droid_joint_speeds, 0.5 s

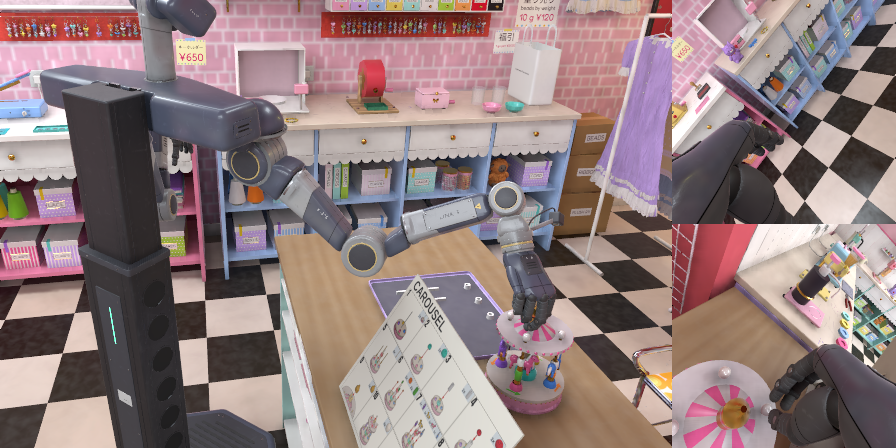R joints 78 60 -11 55 -22 -94 54, 174 -796 202, 0 0 -100, -64 -77 0, 5, tips 15 34 124, 24 54 125, 6 53 125, -10 40 66, -21 39 59. L joints 21 27 11 122 1 -112 -9, 411 368 218, 0 0 -100, -92 -39 1, 96, tips 15 12 123, 21 -106 124, 4 -106 125, -13 -107 122, -28 -104 102. Torso joints 616. Base. Camera -817 -964 858, 76 47 -44, 54 -84 3

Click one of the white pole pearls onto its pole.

[0.00, -0.04, 0.00, 0.00, -0.01, 0.04, 0.02, 1.00, 0.000, 0.010, 0.001, 0.000, -0.003, 0.001, 0.000, 0.000, 0.000, 0.000, 0.000, 0.000, 0.000, 0.000, 0.000, 0.00, 0.00, 0.00, 0.00, 0.00, 0.00, 0.00, 0.00, 0.000, 0.000, 0.000, 0.000, 0.000, 0.000, 0.000, 0.000, 0.000, 0.000, 0.000, 0.000, 0.000, 0.000, 0.000, 0.000, 0.000, 0.000, 0.000]
